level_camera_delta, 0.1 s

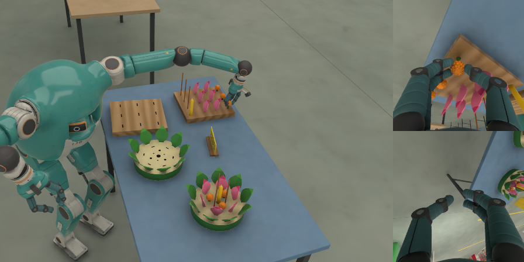R -368 1012 800, 40 91 9, 70 -37 61, 17, tips 0 -18 146, 12 16 146, -12 17 146. L 258 1196 1650, -18 97 15, -64 0 -77, 19, tips 0 19 145, 12 -17 146, -12 -18 146. Base. Camera 2024, 5 65 76, 100 -8 0

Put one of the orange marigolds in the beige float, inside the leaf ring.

R500500500500500500501t500501500i500500500m500500500 L499468500500499500485t500497499i500503499m500503499 B500500500
